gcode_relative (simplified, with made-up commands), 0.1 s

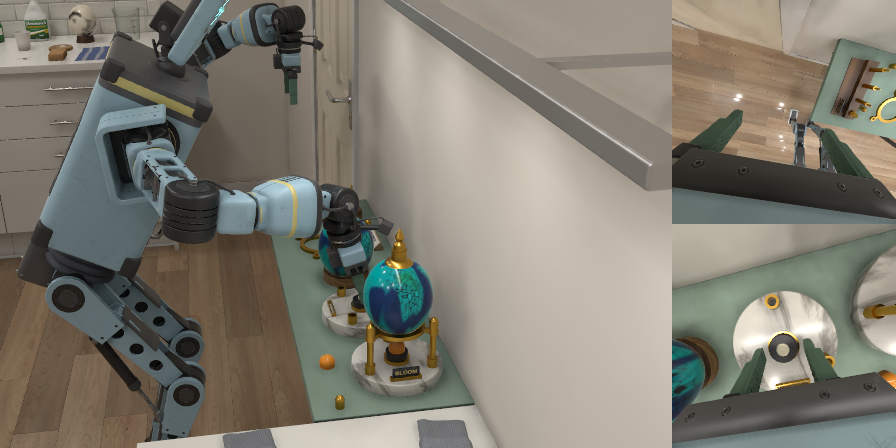R 481 -459 866, 25 -1 -97, 0 -100 1, 53. L 435 319 1078, 0 0 -100, 0 -100 0, 110. Base. Camera 176 -1940 1694, 15 90 -41, 99 -17 -1

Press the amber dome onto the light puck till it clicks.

T1 G91 G1 X-11.5 Y-15.0 Z8.1 A0.1 B0.9 C-0.1 S49.5
